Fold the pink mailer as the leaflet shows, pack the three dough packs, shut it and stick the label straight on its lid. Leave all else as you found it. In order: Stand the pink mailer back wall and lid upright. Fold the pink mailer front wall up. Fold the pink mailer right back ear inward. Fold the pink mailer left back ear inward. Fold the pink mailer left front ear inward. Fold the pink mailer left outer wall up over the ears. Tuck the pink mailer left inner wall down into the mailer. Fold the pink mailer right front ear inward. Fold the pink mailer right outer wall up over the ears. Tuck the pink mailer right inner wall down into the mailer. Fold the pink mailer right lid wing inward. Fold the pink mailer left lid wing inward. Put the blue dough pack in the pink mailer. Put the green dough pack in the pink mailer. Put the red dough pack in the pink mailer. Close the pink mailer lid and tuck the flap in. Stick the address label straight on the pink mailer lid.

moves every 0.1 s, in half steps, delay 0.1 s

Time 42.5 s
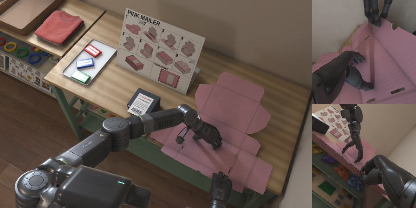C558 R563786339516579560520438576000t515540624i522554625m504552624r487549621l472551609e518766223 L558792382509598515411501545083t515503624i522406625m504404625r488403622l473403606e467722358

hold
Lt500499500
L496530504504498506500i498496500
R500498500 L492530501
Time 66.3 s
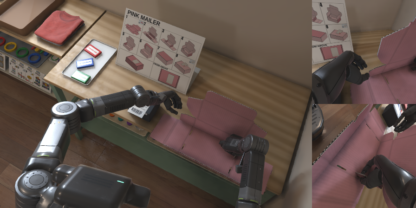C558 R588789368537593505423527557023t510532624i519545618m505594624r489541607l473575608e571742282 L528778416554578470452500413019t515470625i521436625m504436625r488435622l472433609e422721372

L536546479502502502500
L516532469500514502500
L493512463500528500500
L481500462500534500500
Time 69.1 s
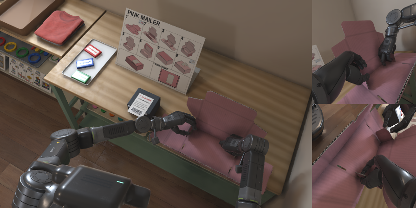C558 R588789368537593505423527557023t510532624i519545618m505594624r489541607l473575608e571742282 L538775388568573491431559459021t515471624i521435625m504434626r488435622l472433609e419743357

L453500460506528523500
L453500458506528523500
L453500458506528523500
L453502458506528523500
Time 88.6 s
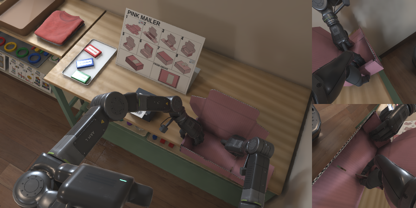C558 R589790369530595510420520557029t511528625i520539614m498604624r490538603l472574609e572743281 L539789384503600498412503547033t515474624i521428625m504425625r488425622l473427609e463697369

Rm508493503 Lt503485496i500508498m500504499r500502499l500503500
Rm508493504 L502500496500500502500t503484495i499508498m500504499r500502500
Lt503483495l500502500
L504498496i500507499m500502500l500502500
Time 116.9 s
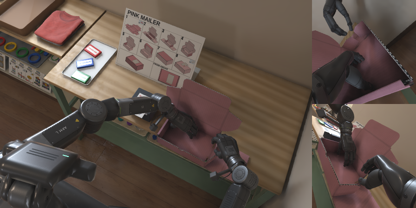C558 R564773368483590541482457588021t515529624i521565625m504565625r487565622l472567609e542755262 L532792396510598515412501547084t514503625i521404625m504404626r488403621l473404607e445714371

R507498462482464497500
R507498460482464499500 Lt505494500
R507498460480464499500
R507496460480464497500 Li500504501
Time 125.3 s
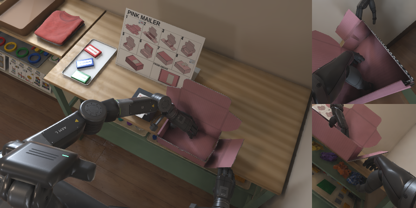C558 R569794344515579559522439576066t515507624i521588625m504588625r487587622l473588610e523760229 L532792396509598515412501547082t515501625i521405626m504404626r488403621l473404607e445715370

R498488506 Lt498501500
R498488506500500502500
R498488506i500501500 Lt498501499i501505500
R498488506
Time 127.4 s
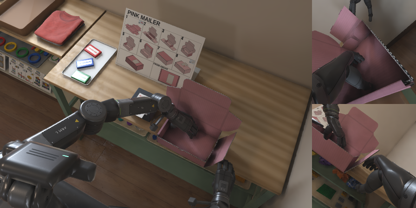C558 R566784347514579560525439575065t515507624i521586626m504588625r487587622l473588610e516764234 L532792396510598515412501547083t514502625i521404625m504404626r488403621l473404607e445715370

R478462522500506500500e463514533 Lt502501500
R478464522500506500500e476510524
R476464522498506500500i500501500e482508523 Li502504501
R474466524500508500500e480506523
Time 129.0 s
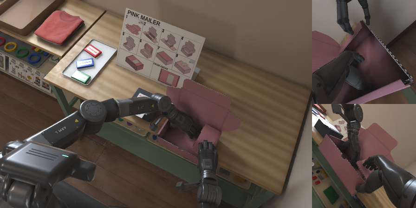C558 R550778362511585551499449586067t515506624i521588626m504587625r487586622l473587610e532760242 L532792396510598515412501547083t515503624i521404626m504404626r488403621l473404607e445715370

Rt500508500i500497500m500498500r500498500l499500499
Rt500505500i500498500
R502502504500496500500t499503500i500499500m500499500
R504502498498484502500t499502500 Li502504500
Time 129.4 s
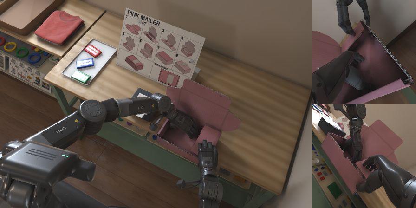C558 R550778362510588547499453588064t516508624i521587626m504587625r487583622l472584610e533759243 L532792396510598515412501547083t515502624i521404626m504404626r488403621l473404607e445715370

R509504489498470506500
R515504481495462508500t499501500i499500500
R518504479493460508500i500499500m500498500r500499500e585428492
R517502489496460506500t500498500m500499500r500505500l500506499e549458514
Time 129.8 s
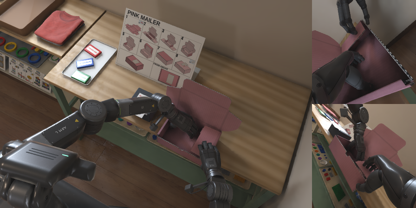C558 R551779360499589546484454587063t515510624i521588626m504588625r487582622l472584610e548749240 L532792396509598515412501547084t515503624i521404625m504404626r488403621l473404607e445715370

R514502501498460506500t500497500l501504500 Li501504501
R498500504500502500500r500505500e498500498 L500500502500500500500
Rm501498501l500501500e491504483
hold
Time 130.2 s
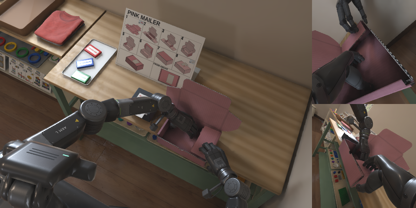C558 R553779358489589543470455584065t515507624i521587626m504588625r487587622l473589609e554744243 L533792396510598515412501547084t516503624i522405625m504404626r488403621l473404607e445715371

Rm501497501
Lt500499501i499501501
R498500500m500497500 L496502500t499499501
R502502502498490500500 L494506500t498499500
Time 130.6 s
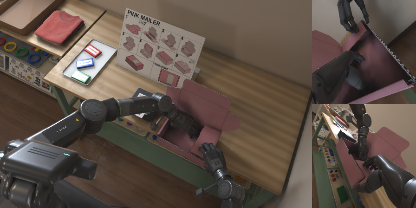C558 R553779358492589545474455585066t515507624i521587626m504588626r487588622l472589609e554744241 L533792396510598515412502547083t517504624i522406626m504404626r488403621l473404607e445715371

R508502505498474502500 L494510500502500504500i499500500
R514500507500464506500 L492516499504500506500t498499499
R513500509500462506500 L492522499504500506500i500500499
R513502513500462506500m500498500 L492522499504500506500i501500500
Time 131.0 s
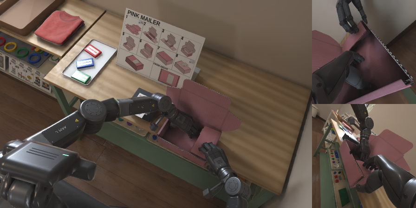C558 R554779359484589542462455581065t515507624i521587626m504587625r487588622l472589609e555744246 L532792396509598515412501547083t515502624i520405626m504404626r488403621l473404607e445715371

R513502519500460504500 L494522500
R512504527500460504500
R513504535500460502500
R513504539500460502500
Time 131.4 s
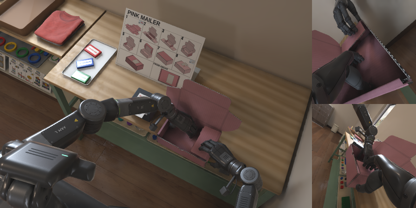C558 R556779362470588537443453567064t515507624i521587626m504586625r487588622l472589609e556743261 L532792396509598515412501547083t514502624i520403625m504404626r488403621l473404607e445715371

R511504539500460502500m499500500 Lt501501501i502502501
R501506534496470498500
R492510527491482489500 L494522500i503502500
R489520515487492483500m501500500
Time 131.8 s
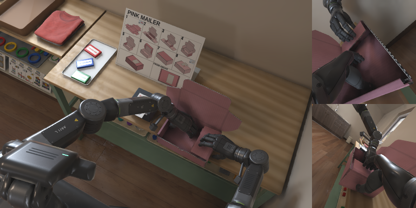C558 R557780369460587528428451549065t515507624i521587626m504586625r487588622l472589609e556737283 L532792396509598515412501547083t515502625i520404626m504404626r488403621l473404607e445715371

R493528508487498481500
R498524502491500485500m501500500
R498514502 Lt500500499
hold
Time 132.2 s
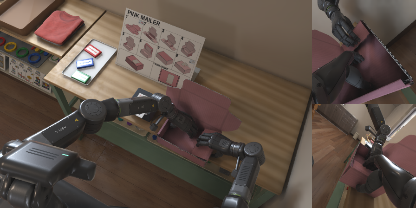C558 R556784370469593520421464550065t515507624i521587626m504587625r487588622l472589609e556735287 L532792396509598516412501547083t515502625i521404625m504404626r488403621l473404607e445715371

hold
R504498498491502487500t500502500i500501500r500499500
R508496495484502477500t500507500r500494500l500495500 Li502503502
R508502497482500473500t500513500r500488500l500489500
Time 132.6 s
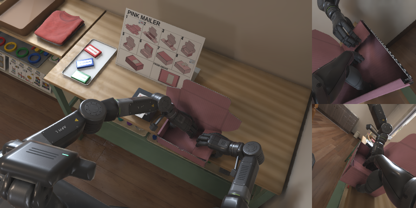C558 R557785370473595517420468551065t515507624i521588626m504587625r487588622l472589609e556735286 L532792396509598515412501547084t515502624i521403625m504404626r488403621l473404607e445715371

R502512500484500475500t500512500i499500500m499500500r500488500l500490500
R500516502486500477500t500511500i500501500r500502500l500490500 Li502504501
R502518502486500479500t500503500i500497500m500498500r500502499l500505500
R502518500489500483500t500502499i500496500m500497500 Li502505500
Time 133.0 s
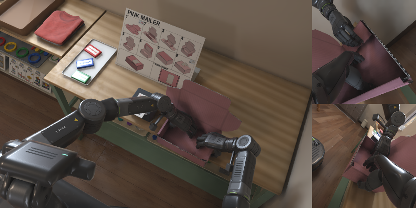C558 R558786369491599506416489553054t515519624i521589626m504588625r487580622l472577610e558734286 L532792397509598515412501547084t515502624i521403626m504404626r488403621l473404607e445715371

R500516500491500487500t500502499i500494500m500495500l500506499
R502510500t500503499i500495500m500496500l500500499
Rt500503500m500496500r500499500l500498500 Lt500499501
Rt500503500i500497500m500497500l500498500
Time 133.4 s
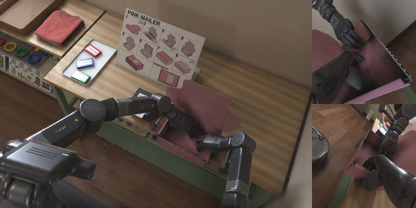C558 R559789369500600500416500553046t515523623i521584625m504584625r487583621l473583609e557733287 L532792397509598515412501547084t515503624i521403625m504404626r488403621l473404607e445715371

Rt500503500i500497500m500497500l500498500
R500500500i500497500m500497500r500499500l500498500
R502508498t500504500i500496500m500497500l500498500
R504514496t501505499m500496499 Lt500498500i502505502
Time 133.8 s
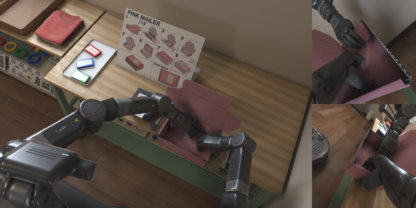C558 R559790369500600500415500553043t515524624i521582626m504582625r487582621l473580609e557733287 L532792396509598515412501547084t515503625i521404625m504404626r488403621l473404607e445715371

R504512496500498502500t501506499i500495500m500496500r500499500l500498500
R504504498502496504500t501507499i500495500m500496500l500498500
R504500498504494506500t500507499i500494499m500496500r500498500l500498500
R504498498506494506500t500508498i500494499m500495499l500497500
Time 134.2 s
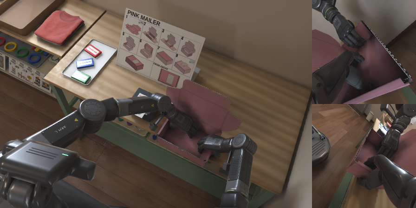C558 R560791368498600501415498552034t516529623i521578626m504579625r487581621l473578609e557733288 L532792397509598515412501547084t515502625i521404626m504404626r488403621l473404607e445715371

R504496498504494506500t500509498i500493499m500495499r500498500l500497500
R506496498504494506500t500509497i500493499m500495499r500498500l500497500
R504496500504494506500t501510498i500493499m500496500
R504496500504494506500t501510497i500493499m500496500r500498500l500498500 Li502506500
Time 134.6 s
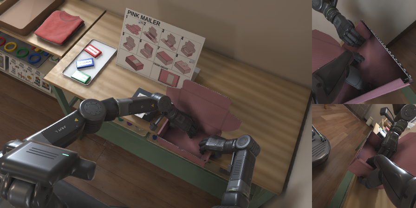C558 R561791367494600503413493549025t516534622i521573625m504574624r487579621l473574609e557733289 L532792397509598515412501547084t515503624i521404626m504404626r488403621l473404607e445715371

R504494498504494506500t500511497i500492499m500496500r500498500l500498500 Lt500498500
R504494498504494506500t500512496i500491498m500495499r500498500l500497500
Rt500513496i500490498m501494499r500498500
Rt500513495i500488497m501493498r500497500l500498500
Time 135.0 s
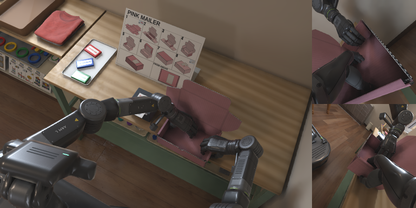C558 R561791367489599506411488545021t516536622i521573625m504572625r487577621l473572609e556732290 L532792396509598515412501547084t515503624i521404625m504404626r488403621l473404607e445715371

Rt500514495i499487497
Rt500516494m500493498r500497500l500499500
Rt501517493i499488497r500497500l500499500 Lt500497501i502506502
Rt501518493i500487497m500493498r500497500
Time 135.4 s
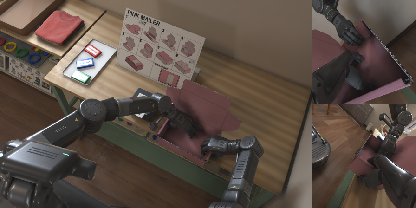C558 R562791367489599506411487544018t516538622i521570625m504570625r487574621l473570609e556732291 L532792397509598515412501547084t515503624i521404625m504404626r488403621l473404607e445715371

Rt501519492i500487497m500493498r500497500l500499500 Lt500496501
R500494502500500502500t501520492i500487497m500493498r500497500l500498500
Rt501521491i500487497m500493498r500497499 Lt500497500
R498494502t502522490i499486496m500493498r500497499l500498500
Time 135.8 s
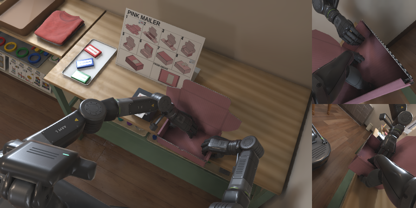C558 R562791367488599506411487544013t516539622i521568625m504567624r487570621l473569609e556732291 L532792397509598515412501547084t515503625i521404626m504404626r488403621l473404607e445715371

Rt502523490i499486496m500493498r500497500l500498500 Lt500497500
Rt502524489i499486496l500498500
R496494504502500500500t502525488i500487496m501494498r500498500l500498500
Rt502525487i500488496m500495498r500497499l500497500
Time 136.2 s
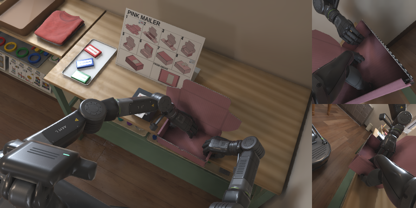C558 R562791366488599505411487544004t515543622i520562624m504562623r487566621l473566609e556732291 L532792397509598515412501547082t515501624i521405626m504404626r488403621l473404607e445715371

Li501505501
Rm500494498r500498500l500498500 Lt500499500
L492512497t501501500i501503501m500498500r500499500l499497499e505510492
Rt502526487i499487496r500499500 L492492497t501502500e494500506
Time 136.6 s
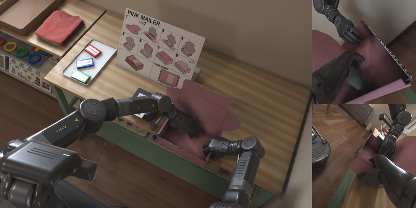C558 R562791367488599506411487545004t515543622i521562624m504562623r488563620l473563609e556732290 L532792396509598515412501547082t515501624i521405626m504404626r488403621l473404607e445715371

Rr500498500 L492482497i502502501e491490513
Rm500492497l500498500 L496482498t500502500e497488508
Ri500484495 Li499497499
Ri500483494m501491497r501497499 Li499496499
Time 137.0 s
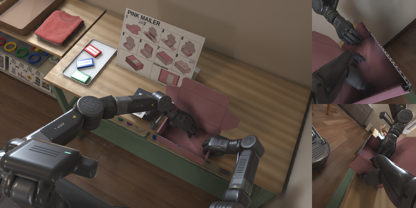C558 R562791368488599506411486544003t515545622i520563625m504563624r487563621l472563609e556732291 L531790397507598516412498547084t515503624i523406627m504402626r488402621l472402605e442714373

L496496498i499496499
hold
hold
B504499501
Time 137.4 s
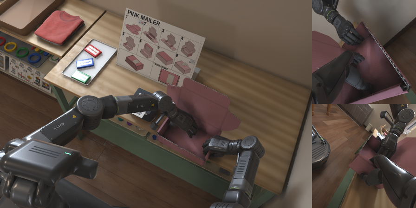C558 R562791367488599506411486544003t516544622i521563625m504562624r488562620l472562609e557732290 L531789396506598517412497547087t515504624i521402626m504402626r488402621l472401605e442714373

B515498505
Rm500491496r500498500l501498500 B528496510
B538495513
B538495513
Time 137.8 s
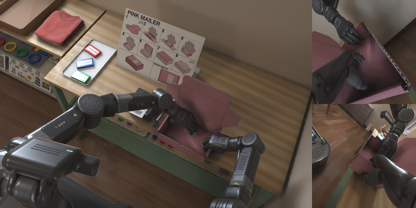C558 R563790372488599507411486543003t516544622i521563625m504562624r488562621l472562609e560732297 L532788401506598518411497546087t515504624i521402626m504402626r488402621l472401605e445714377

B529496510
B515498505
Rr500497499
hold
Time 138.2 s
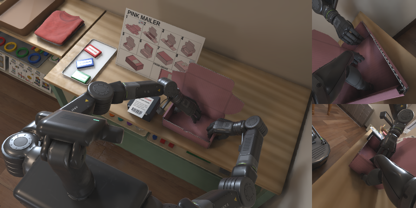C558 R569791388487599505410486540003t516544622i521563625m504562624r488561621l473561609e567732309 L537791416505599516410497543087t515504624i521402626m504402626r488402621l472401605e448714388

hold
hold
Rt501524488l499500500
hold
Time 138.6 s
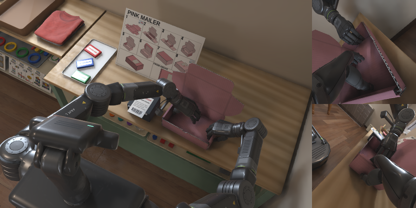C558 R568790386488599506410486541003t516544622i521563625m504561624r488560621l473560609e566732309 L536789414506598517410497544087t515504624i521402626m504402626r488402621l472401605e448714387

hold
hold
R496496498
hold
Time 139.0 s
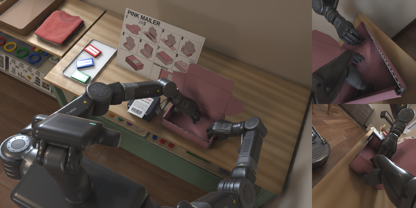C558 R568791386488599506410486541003t516544622i521563625m504561624r488560621l472560609e566732309 L537789414506598517410497544087t515504624i521402626m504402626r488402621l472401605e448714387

R498496500t500514494i500491497m500495498r500499500 L496498498498496498500
R498492500t500501500i500499500m500499500r500499500 L492500495496490494500
R496478500498504496500t500499500i500501500m500501500r500501500l500501500 L490504497496488494500
R492454503495512492500t500499500i500502500m500502500r500502500l500502500 L494512500498492496500
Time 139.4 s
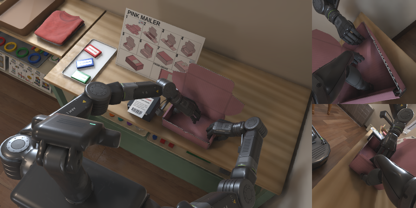C558 R568790387487599506410486541005t516543623i521563625m504562624r488561621l472560609e566732309 L536790414507598516409499541087t515504624i521402626m504402626r488402621l472401605e446714389

R490436503493520487500t500499500i500502500m500502500r500503500l500503500 L498520500
R488428505491522485500t500499499i500503500m500503500r500503500l500503500 L500526500
R498430502493518485500t500489500i500505500m500505500r500505500l500508500 L498522502
R516438495497512492500t499485500i500503500 L496522502i499500500
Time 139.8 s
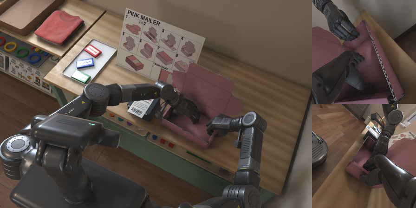C558 R567779387496600502414496551010t516540623i521566625m504565624r488564621l472563609e570731304 L536792414508598516407502537089t515506624i522403626m504402626r488402621l472401605e446716388

R527462492t499487501i500501500m500502501 L496522502500500502500t500497501
R518492495498502500500t499494501i500498500m500499501
R506514500t500499501 Lt500496501
R500520502 Lt500495501
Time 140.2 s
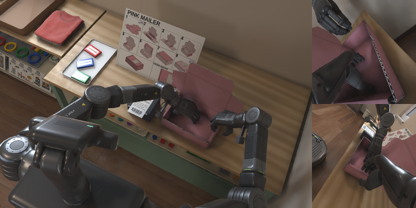C558 R571771386500600500417500556028t515526624i521569625m504568625r488568621l472570609e573728302 L537792414509598515407502537089t515507624i521404626m504402626r488402621l472401605e448717387

R500518502 Lt500494501i500498499
R498516502
R500520502 Lt500493501
R500526500i500501501m500501500 Li500498500
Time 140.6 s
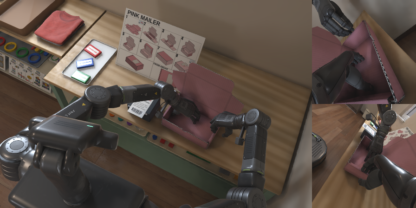C558 R570774386500600501417499556025t515526624i521566625m504567625r488568621l472570609e572729302 L536792414508598515407502537089t515507624i521403625m504402626r488402621l472401605e448716387

R502528500 Lt500493501
Ri500503502
Ri500505502m500503501 Lt500493501i500499500
Lt501493501
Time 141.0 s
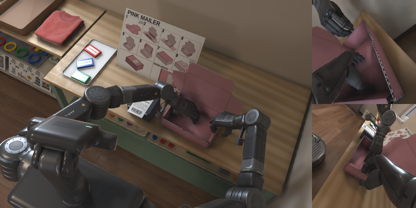C558 R570774386499600502417498556024t515526624i521564624m504566624r488568621l472570609e572729302 L536792414508598516407501537088t514505624i521402625m504402626r488402621l472401605e448716386

Ri500506502m500503501
Ri499507502
R504526498t500497500i499510502m500506501r500503501l500503500 Lt501492502i500500501
R506518496t500492500i499517502m500513501r500509501l500508500 L498522502
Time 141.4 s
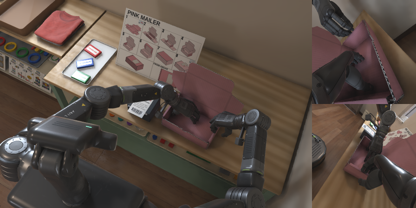C558 R570774386499600501417498556024t515526624i521565624m504566625r488568621l472570609e572729302 L536792414508598516407501537088t514505624i521402625m504402626r488402621l472401605e448717386

R511506493t500487500i499525501m501517501r500512500l501511500
R527480484t500485500i499530499m501520500r500515500l501512500 Lt501494501i500498500
R544456479498504502500i499528498m501520499 Lt500492501i500501500m500501500
R549452484495518508500i501502500m500505500 Lt500487502i500504500m500503500
